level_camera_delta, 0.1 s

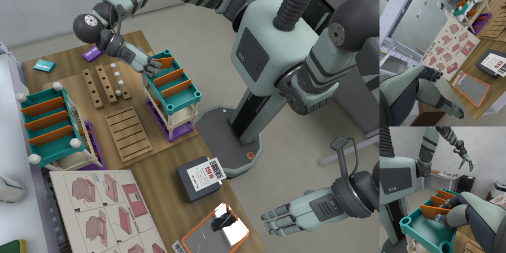R -59 509 456, 60 72 35, 60 -12 -79, 0, tips 13 33 105, 17 45 105, 3 45 105, -10 42 102. L 239 458 38, 0 100 0, 91 0 41, 81, tips 13 10 103, 18 -89 104, 3 -89 105, -11 -90 102. Base. Camera 1576, 7 90 44, 100 -8 0

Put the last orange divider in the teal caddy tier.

R500498500t499506498i500496498m500499500r500499500 L500500500500500500500
